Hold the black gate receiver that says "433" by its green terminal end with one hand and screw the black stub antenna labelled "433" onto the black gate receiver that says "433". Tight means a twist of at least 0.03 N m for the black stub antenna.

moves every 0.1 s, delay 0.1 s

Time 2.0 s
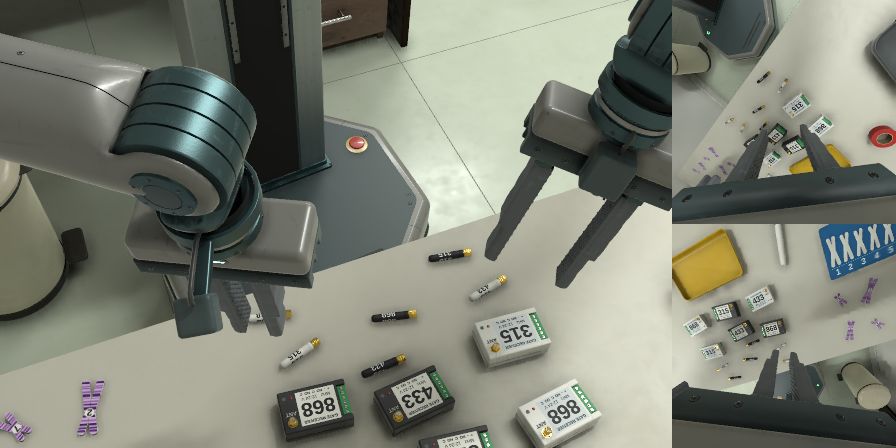C554 R482658338509599511402506520020e396584359 L539660351471595487595527485059e602590434

R529517509503517498500e523506493 L487514485512453513500
R529518509504518498500e521507494 L488514487513453514500
R528519509504519498500 L489514488514454514500
R527520509504520498500 L490514489515454515500
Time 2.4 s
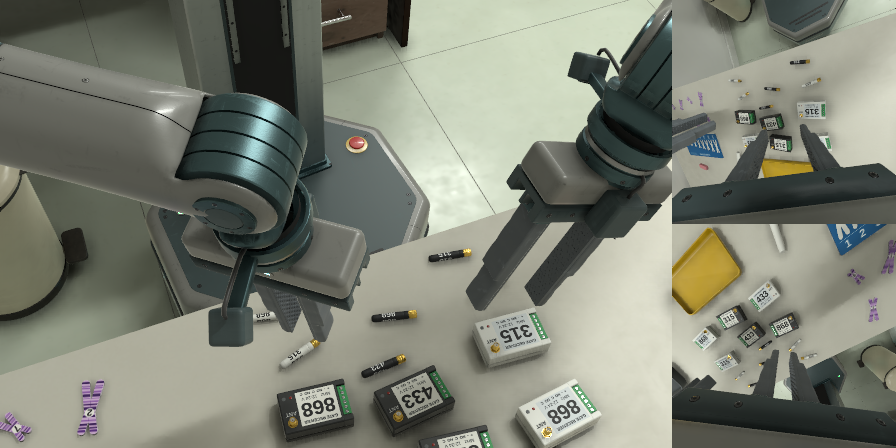C554 R492665340513598513409506541020e403586357 L534666346464592483581540542059e600593432

R526521508504521498500 L491513490516455515500
R525522508504523498500 L492514491517455515500
R524522508505524498500 L493513492518455515500
R522523507505525498500 L493513494519456516500
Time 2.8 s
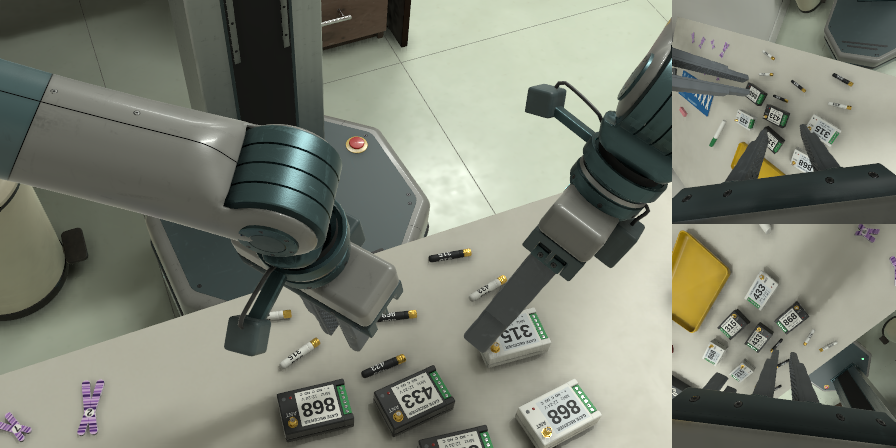C554 R502674343519597515426504567020e408590355 L531671342457588480532536588059e599595430

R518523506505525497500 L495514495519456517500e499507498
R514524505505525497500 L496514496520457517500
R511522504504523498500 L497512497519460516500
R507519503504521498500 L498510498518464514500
